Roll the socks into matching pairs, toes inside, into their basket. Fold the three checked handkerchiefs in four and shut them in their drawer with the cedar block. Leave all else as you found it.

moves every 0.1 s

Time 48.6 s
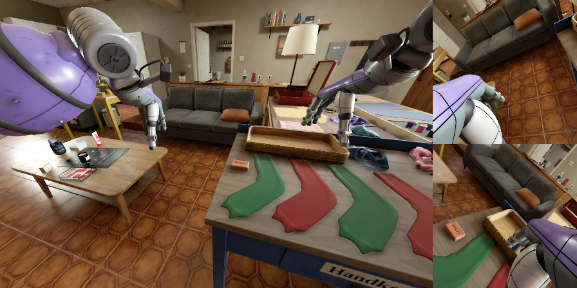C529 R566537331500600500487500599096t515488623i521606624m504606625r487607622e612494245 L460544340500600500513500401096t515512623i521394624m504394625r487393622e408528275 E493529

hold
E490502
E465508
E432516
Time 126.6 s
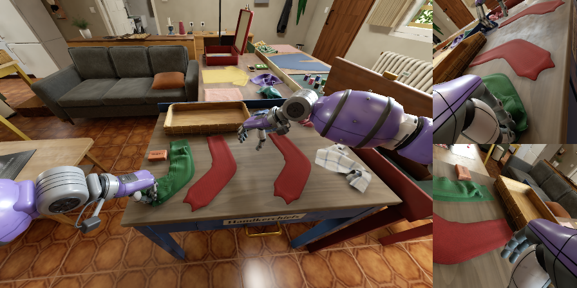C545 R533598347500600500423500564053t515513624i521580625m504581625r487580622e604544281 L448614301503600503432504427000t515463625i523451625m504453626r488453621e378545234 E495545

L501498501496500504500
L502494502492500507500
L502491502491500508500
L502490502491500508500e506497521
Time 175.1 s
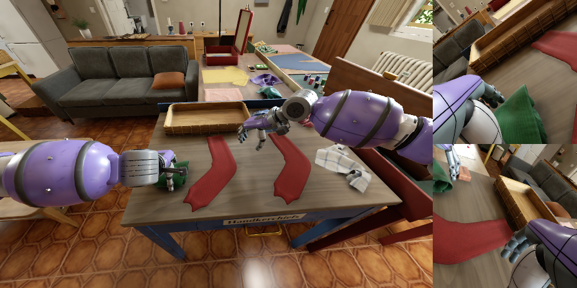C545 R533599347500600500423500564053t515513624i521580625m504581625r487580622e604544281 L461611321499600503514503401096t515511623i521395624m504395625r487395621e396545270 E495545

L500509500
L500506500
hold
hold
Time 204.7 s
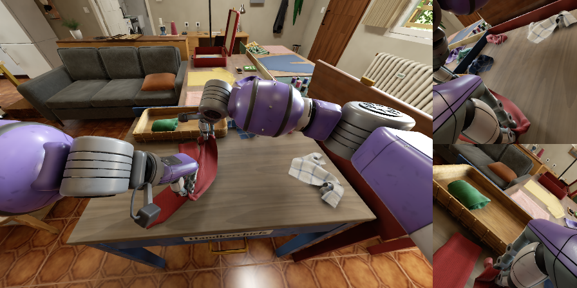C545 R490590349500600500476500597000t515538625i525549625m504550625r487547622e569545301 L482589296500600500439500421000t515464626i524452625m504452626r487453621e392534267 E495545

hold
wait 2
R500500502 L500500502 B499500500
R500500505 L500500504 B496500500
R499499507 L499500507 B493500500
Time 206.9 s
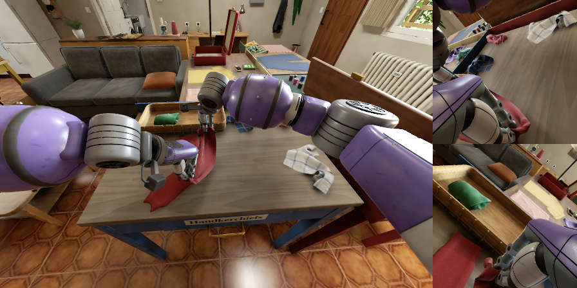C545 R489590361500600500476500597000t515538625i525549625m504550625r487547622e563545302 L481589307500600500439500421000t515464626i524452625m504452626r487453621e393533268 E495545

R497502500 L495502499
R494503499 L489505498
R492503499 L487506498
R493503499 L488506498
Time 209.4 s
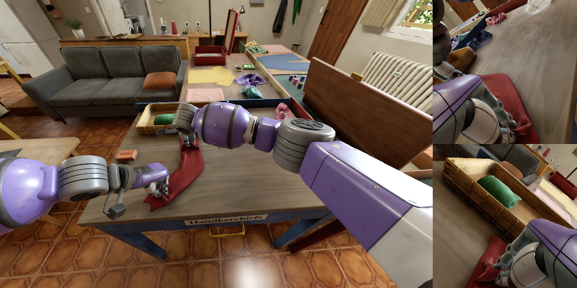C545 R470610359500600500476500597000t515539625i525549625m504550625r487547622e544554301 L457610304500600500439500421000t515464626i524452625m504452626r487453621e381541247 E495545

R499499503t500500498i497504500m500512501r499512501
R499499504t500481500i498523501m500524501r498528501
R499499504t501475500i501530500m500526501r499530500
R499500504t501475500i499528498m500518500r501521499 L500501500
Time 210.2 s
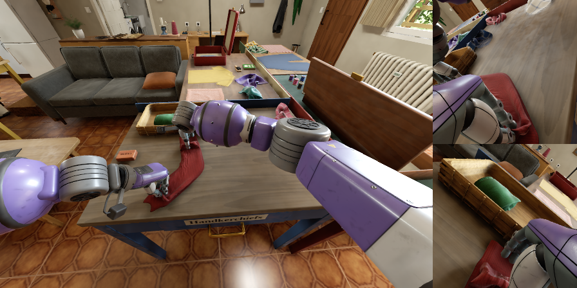C545 R469610362500600500476500597052t515513624i521581625m504580625r487580622e541554301 L457610305500600500439500421000t515464626i524452625m504452626r487453621e381541247 E495545

R499500504
R499499504
R499499503
R499500504
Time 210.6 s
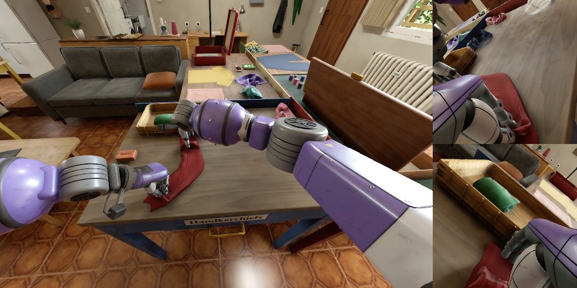C545 R469609364500600500476500597052t515513624i521580625m504581625r487581621e540553301 L457610305500600500439500421000t515464626i524452625m504452626r487453621e381541247 E495545

R499500504
R499500503
R500498503
R503491503500499500500
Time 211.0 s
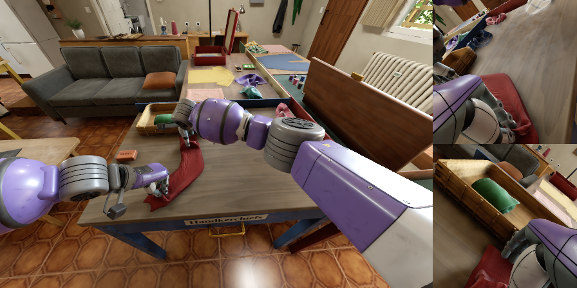C545 R468609365500600500476500597052t515513624i521580625m504581625r487581621e538553301 L457610305500600500439500421000t515464626i524452625m504452626r487453621e381541247 E495545

R505484502500498500500
R507480502500498500500
R507479502500498500500
R506479502500497500500
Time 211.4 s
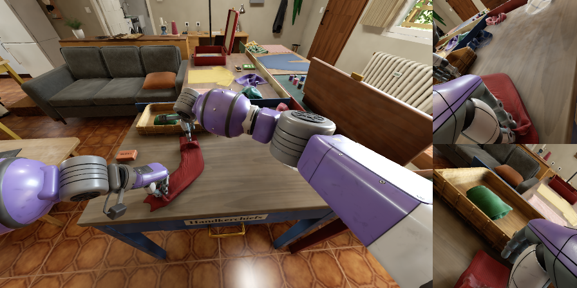C545 R471601366500600501473499596052t515513624i521580625m504581625r487581621e542550302 L457610305500600500439500421000t515464626i524452625m504452626r487453621e381541247 E495545

R509481501500497500500
R522486499499496500500e525492503
R536493496499495500500e540495501
R543495495500494500500
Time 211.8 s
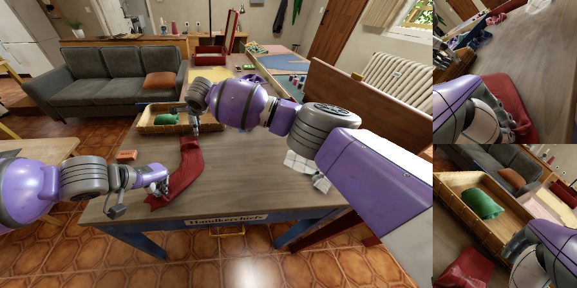C545 R480595366500600500467500594052t515513624i521580625m504581625r487581621e553547303 L458610305500600500439500421000t515464626i524452625m504452626r487453621e381541247 E495545

R543496495500494500500
R544496495499494500500
R543496495499494500500
R544495495499494500500e541495488
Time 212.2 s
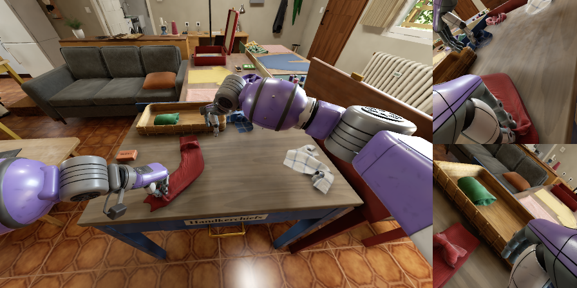C545 R496594364500600500460500592052t515513624i521580625m504581625r487581621e572547300 L457610305500600500439500421000t515464626i524452625m504452626r487453621e381541247 E495545

R544496495500494500500
R543496495500494500500
R542496496499495500500
R544498497499497500500
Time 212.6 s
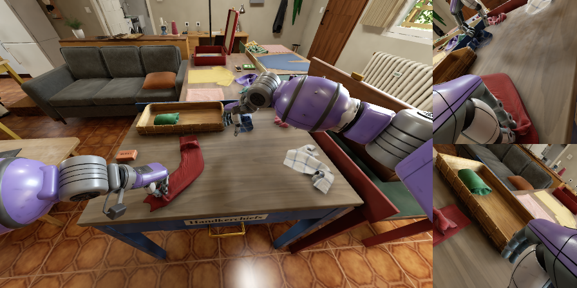C545 R515591362500600501452499588052t515513624i521580625m504581625r487581621e588545293 L457610304500600500439500421000t515464626i524452625m504452626r487453621e381541247 E495545

R546499498
R547500498e528495480
R544500498e524493482
R527500499
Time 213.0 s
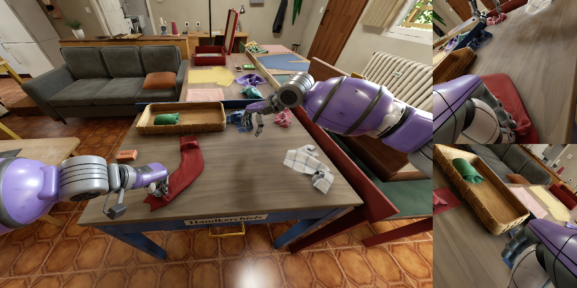C545 R537591361500600500450499587052t515513624i521580625m504581625r487581621e600544284 L457610305500600500439500421000t515464626i524452625m504452626r487453621e381541247 E495545

hold
R500500500
hold
L500500500499500500500
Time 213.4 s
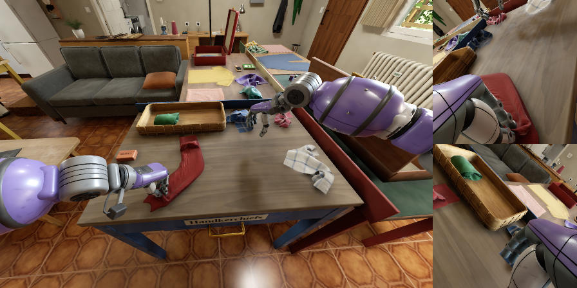C545 R539591360500600500450500587052t515513624i521580625m504581625r487581621e602543283 L457610304500600500439500421000t515464626i524452625m504452626r487453621e381541247 E495545

L501498502495500503500e504493512
L501496503491500507500
L501495503489501509500
L501495502488500509500
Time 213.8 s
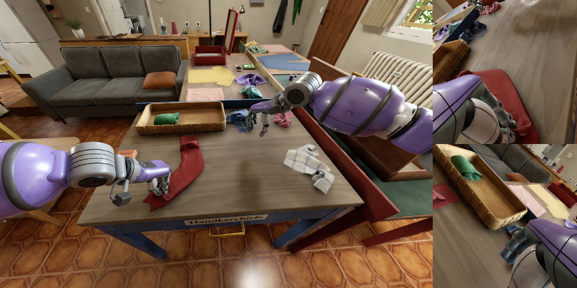C545 R539591360500600500450500587052t515513624i521580625m504581625r487581621e602543283 L457608305492599489439486422000t515464626i524452625m504452626r487453621e384537254 E495545

L501495503488500510500
L501495503489500509500
L502495503489500509500
L502496503489500509500
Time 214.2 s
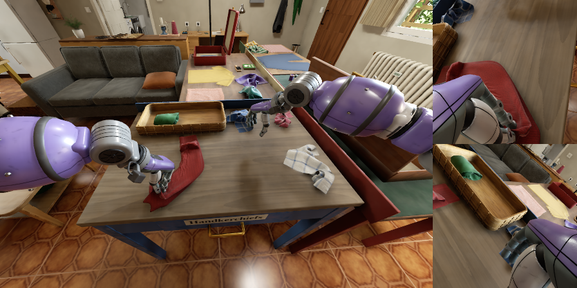C545 R539591360500600500450500587052t515513624i521580625m504581625r487581621e602543284 L457606305479594472442465426000t515464626i524452625m504452626r487453621e390534265 E495545

L502498505489500509500
L503501506488500509500
L504502506488500509500
L504502506489500509500
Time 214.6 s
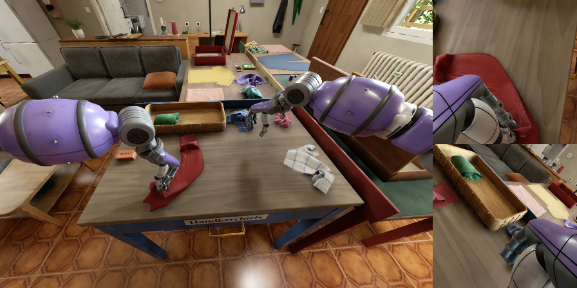C545 R539591360500600500450500587052t515513624i521580625m504581625r487581621e602543284 L458605307468585458448447433000t515464625i524452625m504452626r487453621e399533275 E495545

L504501506489500509500
L504501506489501509500
L504502506489501509500
L504503506489500509500
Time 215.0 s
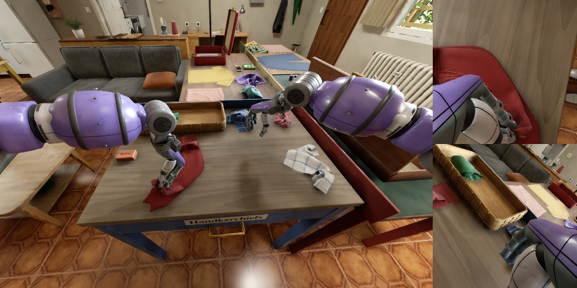C545 R539591360500600500450500587052t515513624i521580625m504581625r487581621e602543284 L459606309456570444457428445000t515464625i524452625m504452626r487453621e410533284 E495545

L505506507490500509500e527502515
L505509508491500508500e528504514
L506510508491500507500
L505509508492500507500
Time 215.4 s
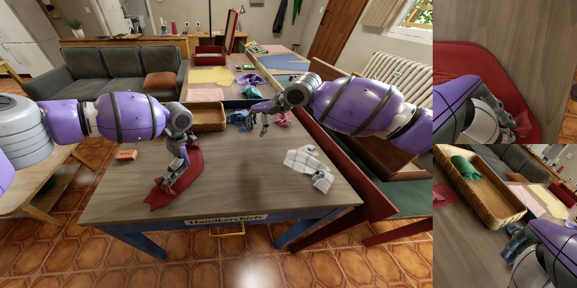C545 R539591360500600500450500587052t515513624i521580625m504581625r487581621e602543284 L461608312449555434466416457000t515464625i524452625m504452626r487453621e423536290 E495545

L503505505496500504500
hold
L500500500500501500500
hold
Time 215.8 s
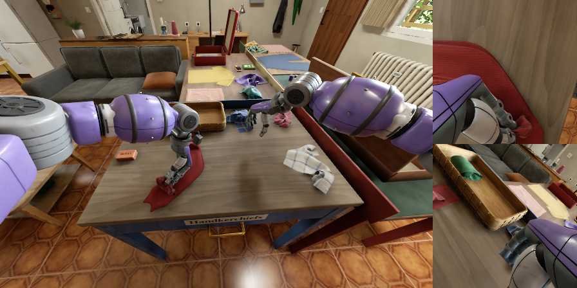C545 R539591360500600500450500587052t515513624i521580625m504581625r487581621e602543284 L462610313447550432469413461000t515464625i524452625m504452626r487453621e427538292 E495545

hold
hold
hold
L501499501t502478492i496510496m500505497r500499501
L501498502t501489496i497501499m500496499r499492502
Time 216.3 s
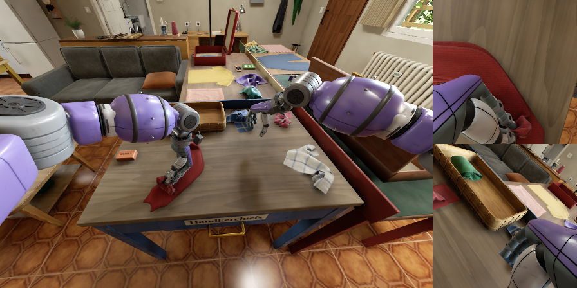C545 R539591360500600500450500587052t515513624i521580625m504581625r487581621e602543284 L462609313446550432469413461000t514464625i522451625m504452626r487452622e428538292 E495545

L502497502t501507498i499485501m500484500r499482501
Lt501518499i500477501m500474500r500474500
L501498501t501522500i500474499m500479500r500481499
L501497502t500515500i499483499m500485499r501490499
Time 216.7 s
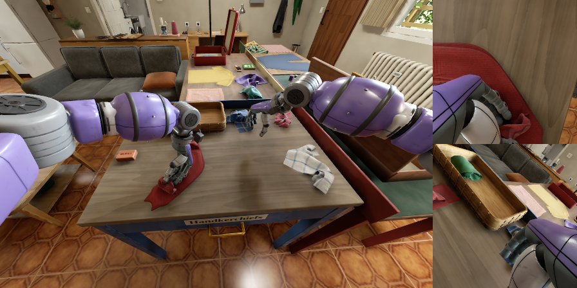C545 R539591360500600500450500587052t515513624i521580625m504581625r487581621e602543284 L463608314446550432469414461030t515477624i522431626m504433625r487429622e428537292 E495545

L502498502t500506500m500488500r501494499
L502499502t500501500i500499500m500489500
L503497504501500499500
L504495505502500498500m500491501
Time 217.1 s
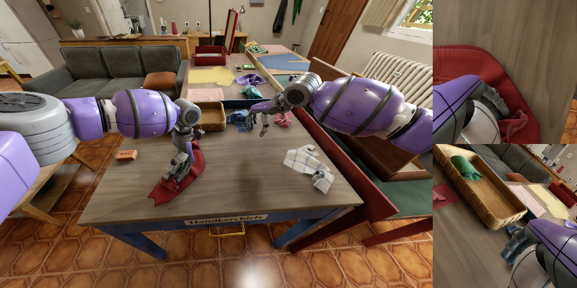C545 R539591360500600500450500587052t515513624i521580625m504581625r487581621e602543284 L464606316447552433468414459044t515483624i521424625m504423624r488423621e429537292 E495545

L504495505503500498500
L505494506503500498500
L505493506503500497500m500499501
L504493505503500497500m500504500
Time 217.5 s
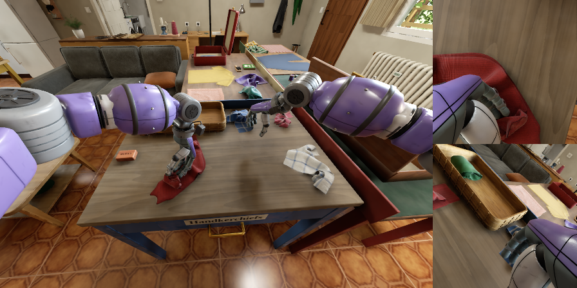C545 R539591360500600500450500587052t515513624i521580625m504581625r487581621e602543284 L466604318449556435465417456047t515483624i521424625m504418625r488423621e428535292 E495545

L501492502506500495500m500505500
L499491500510500492500m500505500
L498490499512500490500
L498490498512500490500m500501500
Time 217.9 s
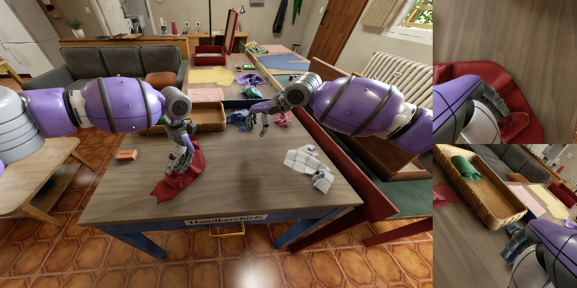C545 R539591360500600500450500587052t515513624i521580625m504581625r487581621e602543284 L466601318455569443457428446044t515483624i521424625m504423626r488423621e420532289 E495545

L499490498512500491500e474490486
L498491497512499491500
L495493493513499489500
L492495489513500489500
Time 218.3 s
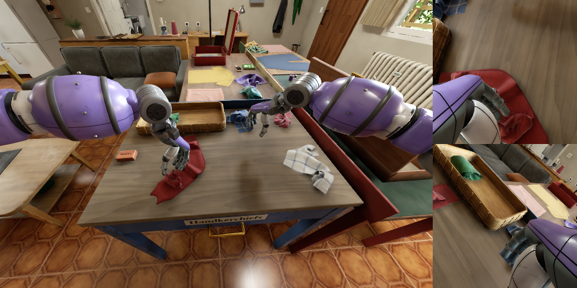C545 R539591360500600500450500587052t515513624i521580625m504581625r487581621e601543284 L465598317469586460447449432044t515483624i521424625m504424625r488423621e407529281 E495545

L491497488513500489500
L491497488513500489500
L491497487513500489500
L491497487513500489500
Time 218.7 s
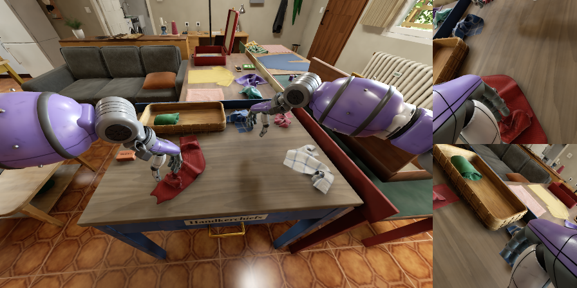C545 R539591360500600500450500587052t515513624i521580625m504581625r487581621e602543284 L462597312484596479440473424044t515483624i521424625m504424625r488423621e393531268 E495545

L491498487513500490500
L491498489512500490500
L495499493508500494500
hold
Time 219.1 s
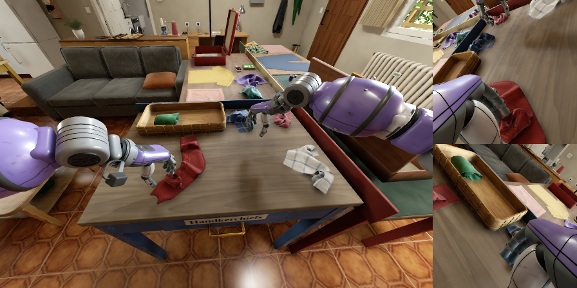C545 R539591360500600500450500587052t515513624i521580625m504581625r487581621e602543284 L459596309494600494438492422044t515483624i521424625m504424625r488423621e384534255 E495545

hold
L500500500499500500500
L499500500
hold
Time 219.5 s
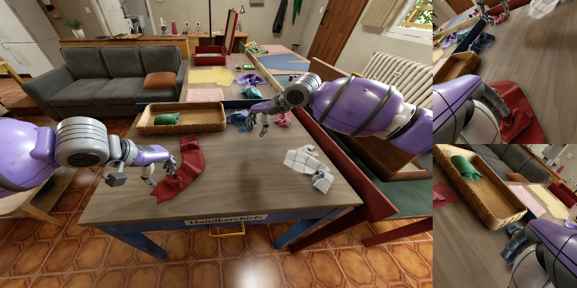C545 R539591360500600500450500587052t515513624i521580625m504581625r487581621e602543284 L459596309494600493438491422044t515483624i521424625m504424625r488423621e384534254 E495545

L500502499
L498509495502501498500
L495516490504503497500
L493519487504504496500
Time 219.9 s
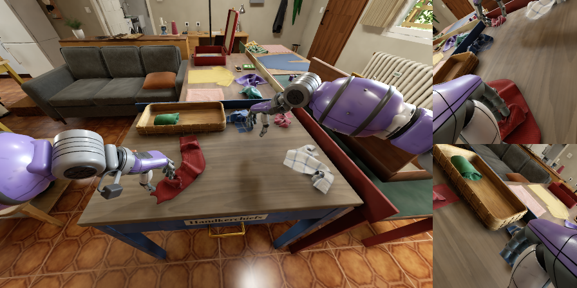C545 R539591360500600500450500587052t515513624i521580625m504581625r487581621e602543284 L458601306497600497436496423044t515483624i521424625m504424625r488423621e382536251 E495545

L494520488504503496500
L496518493503502497500
L499515497502501498500
L500514499502500499500
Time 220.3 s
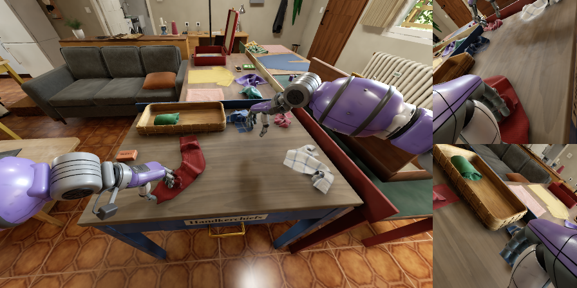C545 R539591360500600500450500587052t515513624i521580625m504581625r487581621e602543284 L457608304501600501434502425044t515483624i521424625m504424625r488423621e380539245 E495545

L499513500502500499500e500502500
L500510500
L500506501
L501504501
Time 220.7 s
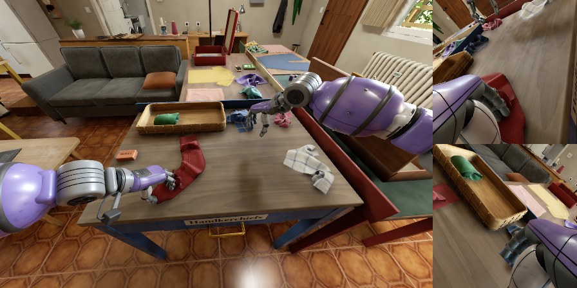C545 R539591360500600500450500587052t515513624i521580625m504581625r487581621e602543284 L457612304502600503434503425044t515483624i521424625m504424625r488423621e380540245 E495545

L501504501
L501504501
L501504501
L501504501
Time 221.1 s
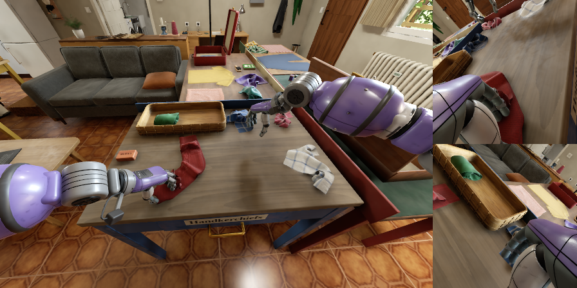C545 R539591360500600500450500587052t515513624i521580625m504581625r487581621e602543284 L457614304502600503434503425044t515483624i521424625m504424625r488423621e381541246 E495545

L500504501
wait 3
Lt500497500i500503500m500503500r500503500
Lt500495500i500505500m500505500r500505500
Lm500505500
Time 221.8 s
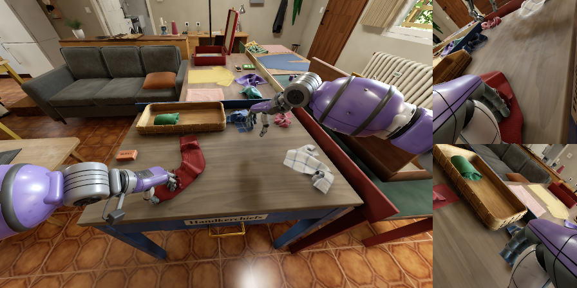C545 R539591360500600500450500587052t515513624i521580625m504581625r487581621e602543284 L457614304502600503434503425040t515482624i521426625m504426625r488426621e381541247 E495545

Lt500496500i500505500m500505500r500505500
Lt500496500i500505500m500505500r500504500
Lt500496500m500505500r500504500
Lt500496500i500505500m500505500r500504500
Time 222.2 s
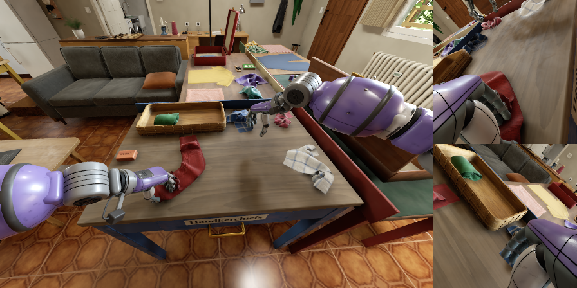C545 R539591360500600500450500587052t515513624i521580625m504581625r487581621e602543284 L457614305502600503434503425031t515478624i521432625m504432625r488431621e381541247 E495545

Lt500496500i500505500m500505500r500504500
Lt500496500i500505500m500505500r500504500
Lt500495500i500505500m500505500r500504500
Lt500495500i500505500m500505500r500504500
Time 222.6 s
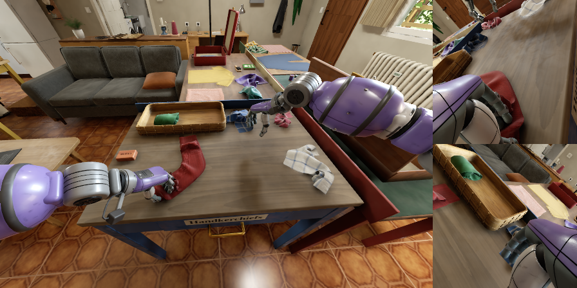C545 R539591360500600500450500587052t515513624i521580625m504581625r487581621e602543284 L457614305502600503434503425021t515474624i521438625m504438626r488436621e381541247 E495545

Lt500495500i500505500m500506500r500504500
Lt500495500i500505500m500506500r500504500
Lt500495500i500505500m500506500r500504500
Lt500495500i500505500m500506500r500504500
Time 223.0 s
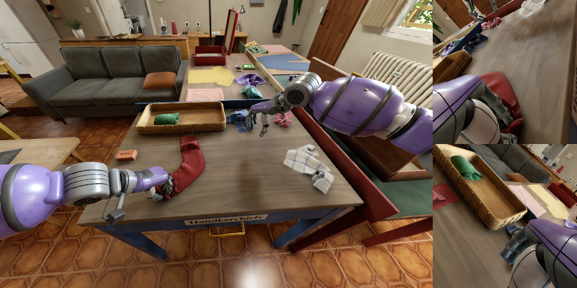C545 R539591360500600500450500587052t515513624i521580625m504581625r487581621e602543284 L457614305502600503434503425009t515468625i521443626m504444626r488441621e381541247 E495545

Lt500495500i500506500m500506500r500504500
Lt500495500i500506500m500506500r500504500
Lt500494500i500506499m500506500r500504500
Lt500493499i500506498r500504500
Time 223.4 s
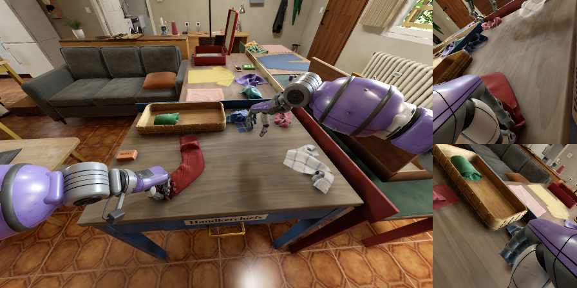C545 R539591360500600500450500587052t515513624i521580625m504581625r487581621e602543284 L457614305502600503434504425001t515465625i521449626m504450626r488446621e381541247 E495545

Lr500504500
Lt501489497i499507498m500504498r500506500
Lt501483494i498510496m501506496
Lt502478492i498513495m501507496
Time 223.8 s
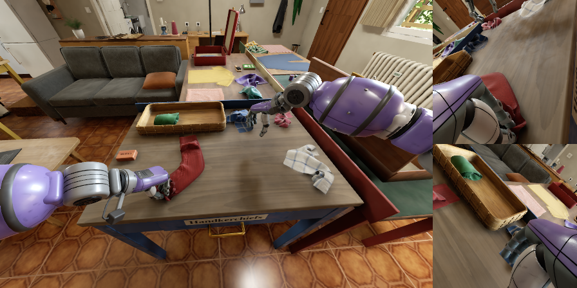C545 R539591360500600500450500587052t515513624i521580625m504581625r487581621e602543284 L457614305502600503434504425000t515465625i521450625m504451626r488452622e381541247 E495545

Lm501507496
Li499512495
hold
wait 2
L500498500496500503500
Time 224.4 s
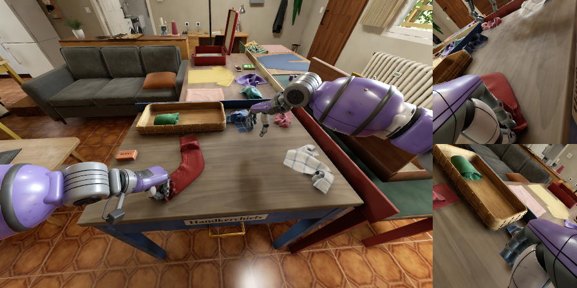C545 R539591360500600500450500587052t515513624i521580625m504581625r487581621e602543284 L457614305502600503434504425000t515464625i523451625m504451626r488453621e381541247 E495545

L501494501493500506500
L502491502491500508500
L502491502491500508500
L502492503491500508500
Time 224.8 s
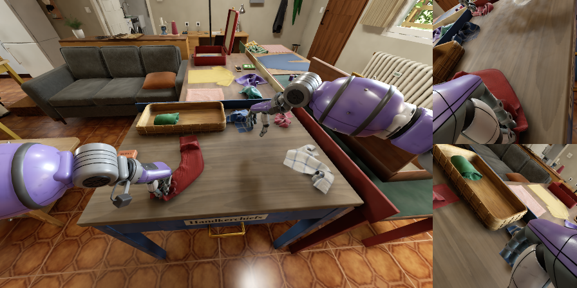C545 R539591360500600500450500587052t515513624i521580625m504581625r487581621e602543284 L458610305490599489435486426000t515464625i523451625m504451626r488453621e384538254 E495545

L503494504490500509500
L504495505489500509500
L504495506489500509500
L503495505490500509500
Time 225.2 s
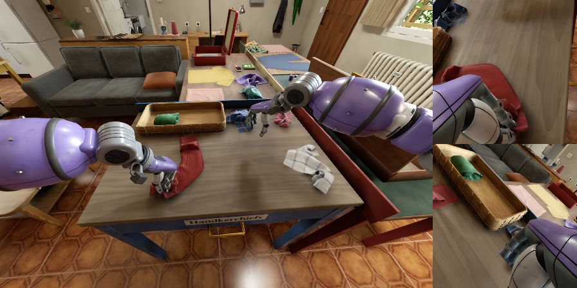C545 R539591360500600500450500587052t515513624i521580625m504581625r487581621e602543284 L459608306477594474438465430000t515464625i523451625m504451626r488453621e390536265 E495545

L503494505490500509500
L503495505490500510500
L504495506490500510500
L505497507489500510500e525493524
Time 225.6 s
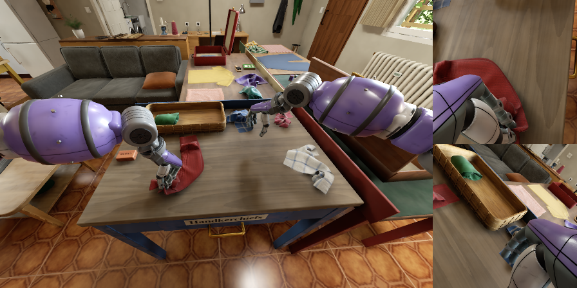C545 R539591360500600500450500587052t515513624i521580625m504581625r487581621e602543284 L459605308465584460445446436000t515464625i523451625m504451626r488453621e399533275 E495545

L506499508489500510500e528494524
L507500509488500510500
L507500509488500510500
L507500509489500510500
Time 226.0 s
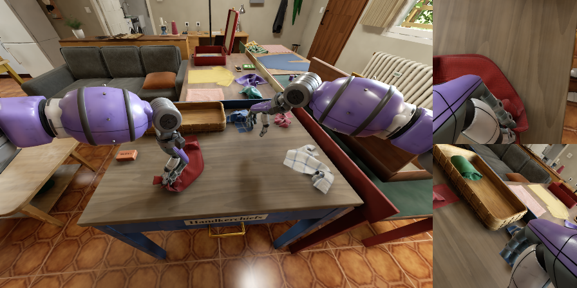C545 R539591360500600500450500587052t515513624i521580625m504581625r487581621e602543284 L462605311453570446454428448000t515464625i523451625m504451626r488453621e412532285 E495545

L507500509490500510500
L507502510491500509500
L507503511492500507500
L508504511493500506500
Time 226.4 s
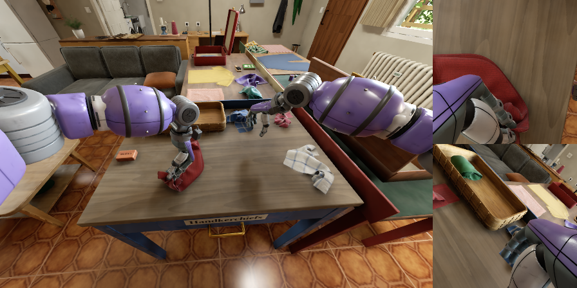C545 R539591360500600500450500587052t515513624i521580625m504581625r487581621e602543284 L465605316446555437464417458000t515464625i523451625m504451626r488453621e425534291 E495545

L508505510494501506500
L506504509
L505504508499500501500
L504505507
